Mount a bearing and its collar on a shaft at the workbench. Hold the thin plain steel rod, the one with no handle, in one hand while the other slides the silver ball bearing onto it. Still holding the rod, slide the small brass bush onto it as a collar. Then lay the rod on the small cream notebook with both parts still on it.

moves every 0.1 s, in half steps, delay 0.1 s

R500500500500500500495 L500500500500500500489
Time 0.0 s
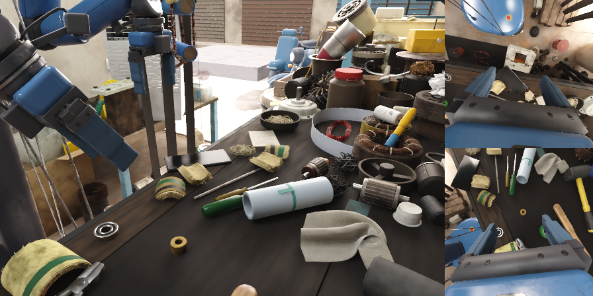C525 R463547343552582524566480428094e360518358 L457548440500600500553500585094e384515460

R499502502 L507504493501494498500
R495508504502500501490 L517510482503486495478
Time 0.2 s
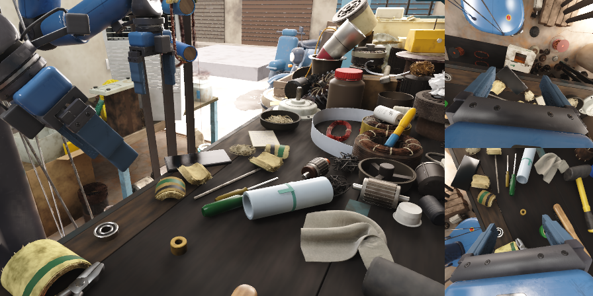C525 R463547343552582524566480428094e360518358 L458549440501600500553500585094e384515460

R489520509502500504500 L534520465506474492500
R482530512503498507495 L553530444509458487467
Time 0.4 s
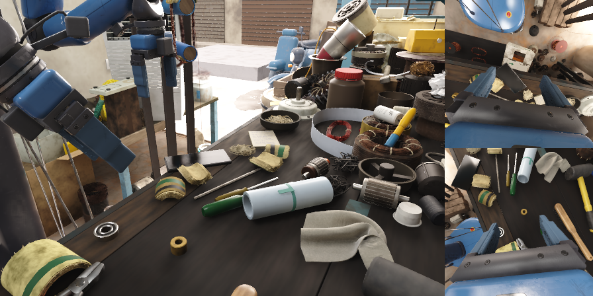C525 R462548344551582525566481428084e360518358 L460550437503600502546497589089e386516460

R477542516503498509500 L564538430510448482500
R472554520503498509495 L570542425507444478483
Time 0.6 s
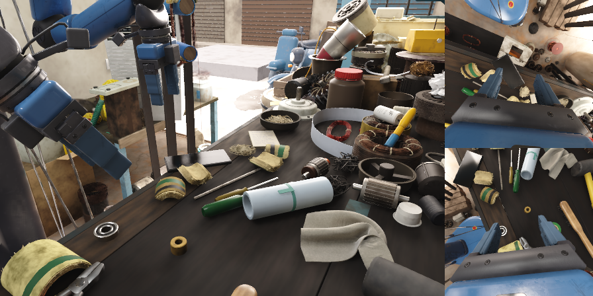C525 R459552346548584526567484428079e359518359 L467554430508599507529491595062e391517461

R470558523505498511500 L572540423504444476500
R467558524505498511495 L569538426502446475489
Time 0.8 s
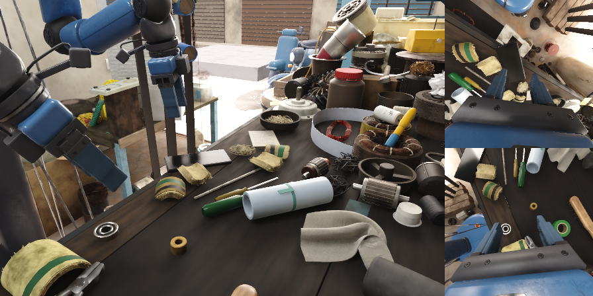C525 R456559348545585528569487428074e356518360 L474559421514598512507487599050e399518459

R471556521505498511500 L568538428502446475500
R474556521505498511495 L568538428501448474488
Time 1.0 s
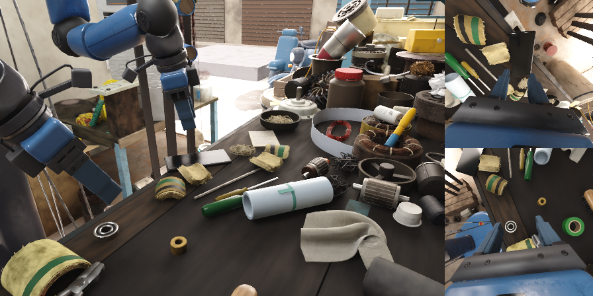C525 R453565351541586530569492429069e354519361 L482563413520596517486486598039e407519454

R478552519503498509500 L566540431499450473500
R483550518503498509500 L565542436497452472496
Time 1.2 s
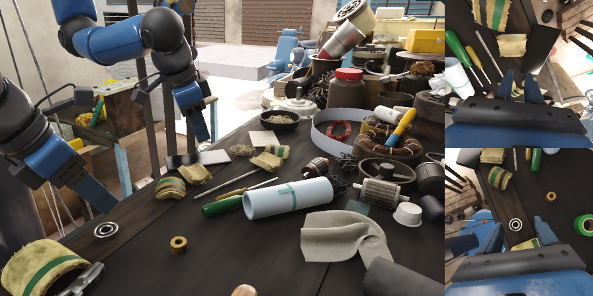C525 R450571353537587532570496429064e353519361 L489568405526594522465488593027e414518448

R491542513502498508500 L558546447496456473500
R500530507 L546550464497464476500
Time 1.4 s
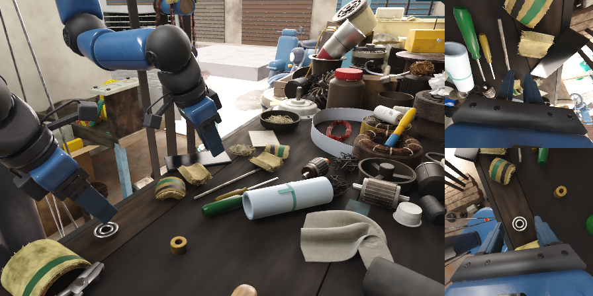C525 R449577355534588533571499430064e353519361 L496572398531591527448493585023e420517441

R502520504 L531542482497478483500
R501512503500500500497 L514528497497490493500
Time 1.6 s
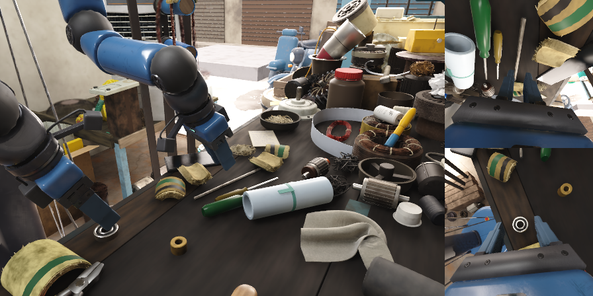C525 R449580355533588533571500430064e354519361 L501578394535589530438498578023e425515435

R501504503500500500497 L504514505
L499506504
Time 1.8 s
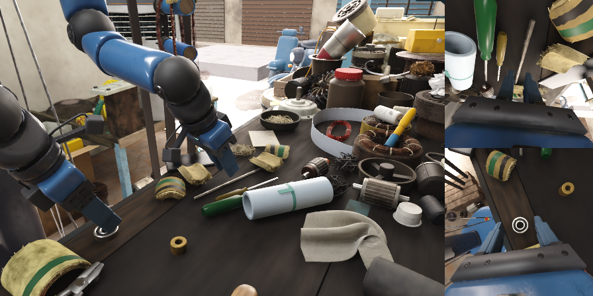C525 R449581356533588533571500430064e354519361 L502581394536588531436500576023e427515434

hold
hold
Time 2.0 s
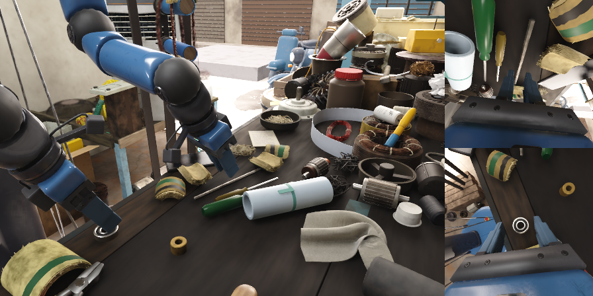C525 R449581356533588533571500430061e354519361 L502581395536588530436500577023e427515434

hold
hold
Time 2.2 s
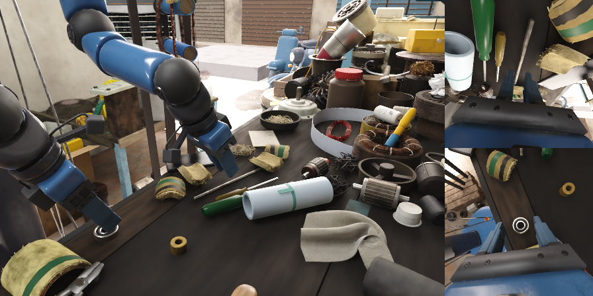C525 R449581356533588533571500430061e354519361 L502581395536588530436500577023e426515434

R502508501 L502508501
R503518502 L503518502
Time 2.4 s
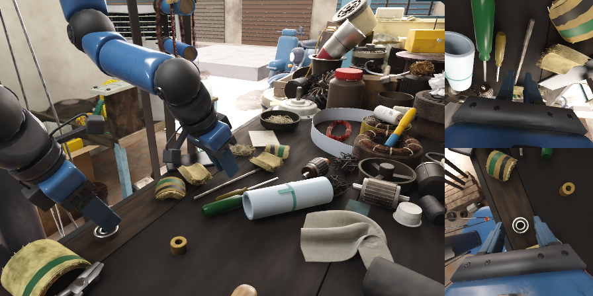C525 R449581356533588533571500430061e354519361 L502581395536588530436500577023e426515434

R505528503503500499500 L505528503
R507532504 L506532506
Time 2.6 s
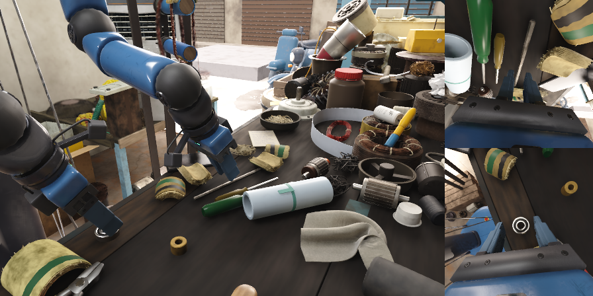C525 R450584356533588533571500430061e355519360 L502584395536588530436500577023e427515433

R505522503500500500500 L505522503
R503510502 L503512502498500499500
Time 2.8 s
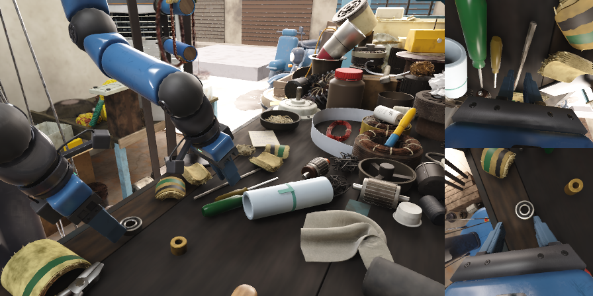C525 R450587357533588534571501430061e356519360 L503588396536588530436500577023e428514433

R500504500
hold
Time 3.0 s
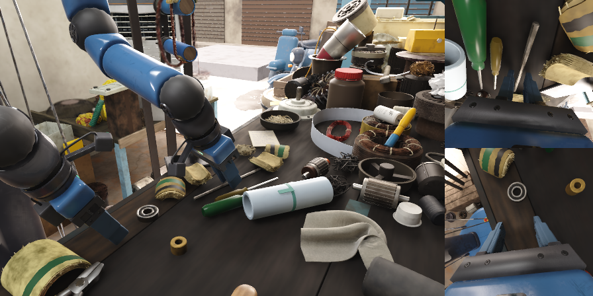C525 R451588357533588534571500430061e357518360 L503589396536588530436500577023e428514433

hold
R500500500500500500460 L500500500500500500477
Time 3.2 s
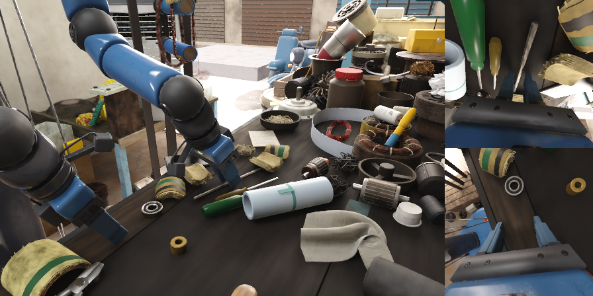C525 R451588357533588534571500430061e357518360 L503588396536588530436500577023e428514433

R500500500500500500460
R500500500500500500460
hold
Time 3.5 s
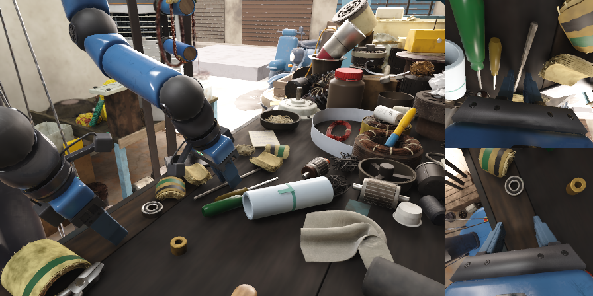C525 R451588357533588534571500430061e357518360 L503589396536588530436500577023e428514433

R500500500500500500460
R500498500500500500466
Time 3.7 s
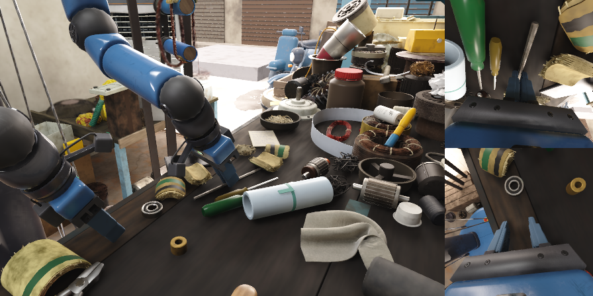C525 R451588357533588534571500430034e357518360 L503589396536588530436500577007e428514433

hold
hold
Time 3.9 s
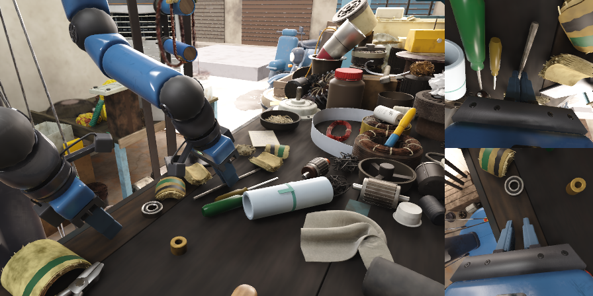C525 R451588357533588534571500430021e357518360 L503589396536588530436500577007e428514433

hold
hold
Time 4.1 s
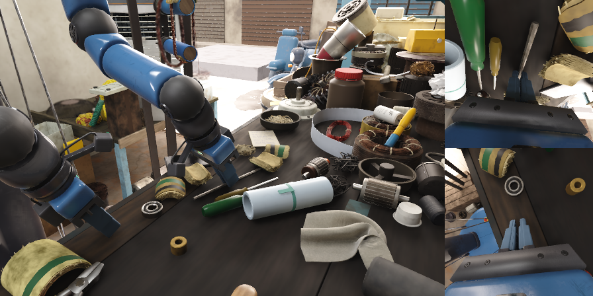C525 R451588357533588534571500430001e357518360 L503589396536588530436500577007e428514433

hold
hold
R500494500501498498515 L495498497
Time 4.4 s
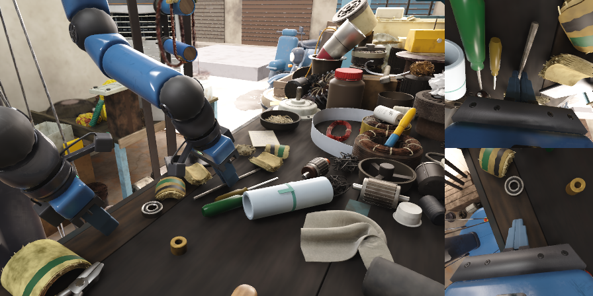C525 R451588357533588534571500430000e357518360 L503589396536588530436500577007e428514433

R499486502501498498530 L490494490
R497476501504496498500 L483484486
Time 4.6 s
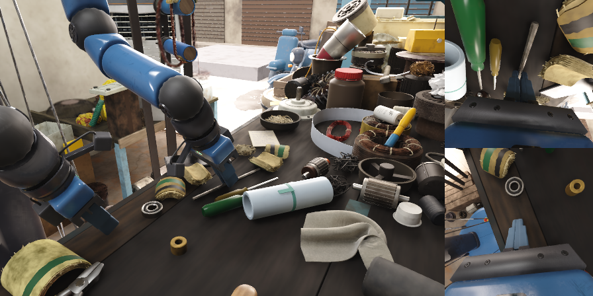C525 R451587357533588535572500430000e357518360 L503588395536588530436500577007e428514433

R502466504506494494538 L479472481
R516466516507492493500 L485450483494506498500
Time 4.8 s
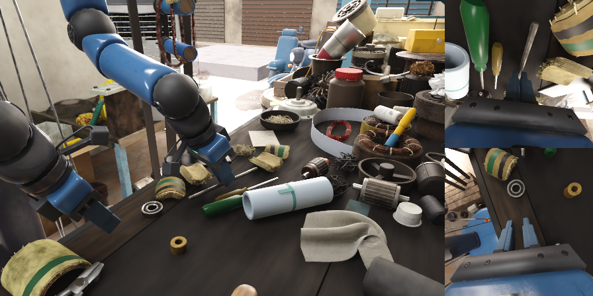C525 R451584357534587537573501432028e356519360 L501586394536588530436500577007e427514433

R530474530510490492524 L493430486486512495500
R537486537510490492500 L500420486477522492500
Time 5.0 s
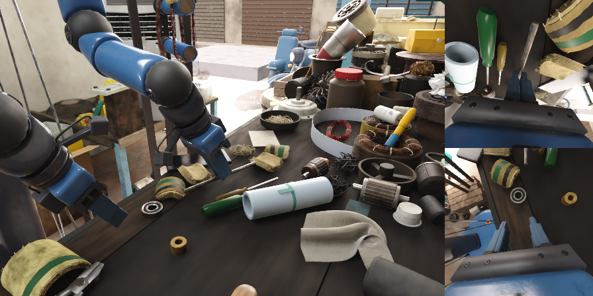C525 R453581359535585540575500434051e357518360 L499580391538589525438504579007e425515434

R540496537507490493504 L508414481466530489500
R537502535507490493500 L509414480463532490500
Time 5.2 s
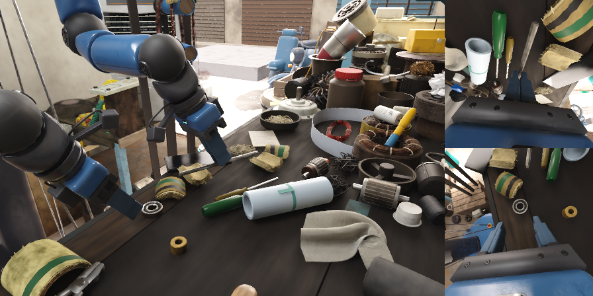C525 R457580363536582545578500437062e360518359 L499571389543590512447514583007e421517439

R530502530507492493500 L509416480462532491500
R524502521 L506422480463530494500
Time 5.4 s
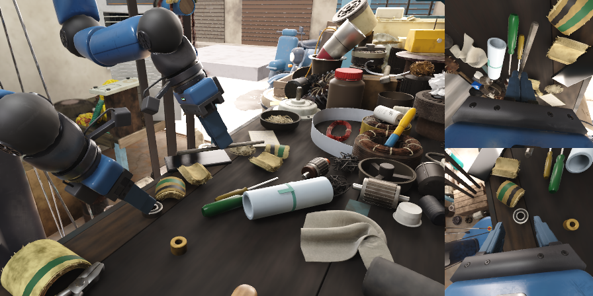C525 R461580367536580548580500440062e364518358 L500561387546588493458528586007e416518445

R519502515 L504430483467524495500
R510502510 L503450488476516496500
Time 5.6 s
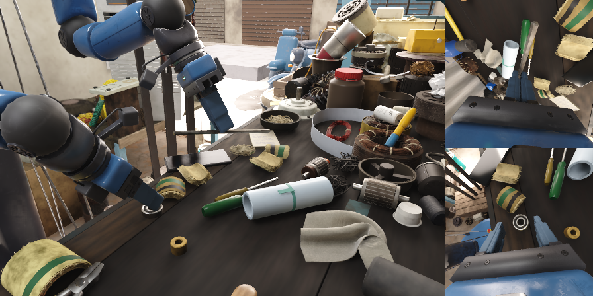C525 R464580369536579549581500441062e366517358 L501553385546585476468541585007e414518448

R506500506 L503470492486510500500
L501486496
